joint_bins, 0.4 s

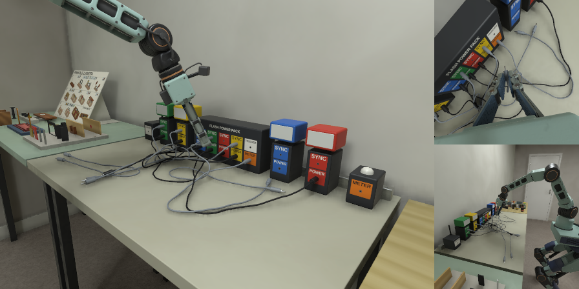R joints -37 38 -47 90 17 41 26, 654 -21 114, 35 -25 -90, -58 -82 0, 11. Torso joints 222. Base. Camera 115 -564 312, 71 65 -27, 68 -74 2

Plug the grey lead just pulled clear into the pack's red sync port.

185 129 190 101 142 123 21 0 128 128 128 128
